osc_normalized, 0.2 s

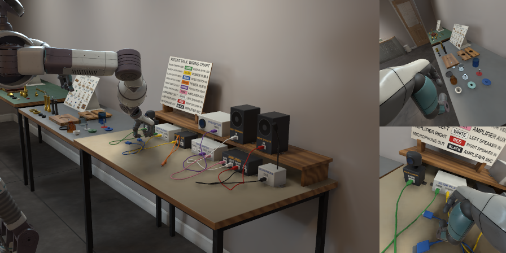R 771 -3 831, -4 25 -97, 99 -12 -7, 10, tips 24 36 133, 26 79 135, 9 55 93. L 569 513 1036, 25 0 -97, 0 -100 0, 11, tips 24 -36 133, 26 -80 135, 8 -54 93. Base. Camera -507 -2199 1571, 57 78 -26, 81 -59 0

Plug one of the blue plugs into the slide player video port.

[0.012, 0.060, -0.039, 0.000, -0.001, -0.062, 0.91, -0.001, 0.008, 0.003, 0.001, 0.002, 0.005, 0.005, -0.011, 0.004, 0.000, 0.000, 0.000, 0.000, 0.000, 0.000, 0.82, 0.000, 0.000, 0.000, 0.000, 0.000, 0.000, 0.000, 0.000, 0.000, 0.000, 0.000, 0.000]
